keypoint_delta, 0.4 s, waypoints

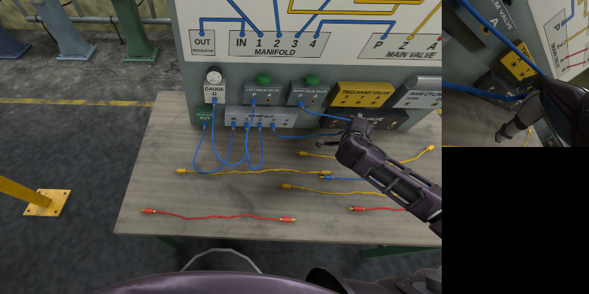R 416 502 394, 38 85 36, 40 -50 77, 81, tips 12 -11 103, 20 89 104, 5 89 105, -8 34 55, -18 32 50. Base. Head 2 56. Camera 1446, 0 83 56, 100 0 0

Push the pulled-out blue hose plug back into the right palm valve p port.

R513496495493501502495501501t500501500m500500500r500500499l500500500 B500500500
